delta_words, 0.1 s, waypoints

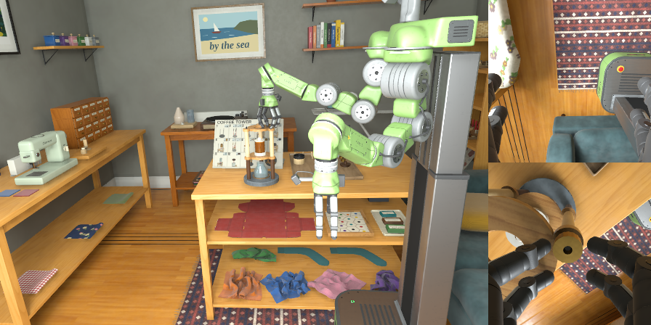R 105 373 1746, 0 100 -1, 71 -1 -70, 34, tips 18 -25 146, 18 25 147, -18 25 146, -18 -25 146. L 198 466 892, -1 100 0, 14 0 99, 126, tips 18 74 147, 18 -74 147, -18 -74 147, -18 74 147. Base. Camera 685, -2 31 95, 100 5 0

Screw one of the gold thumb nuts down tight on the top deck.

R right 8 near 5 ccw 30 close 1t500500501i500500500m500500500r500501500 L right 0 tipaway 0 B499500501
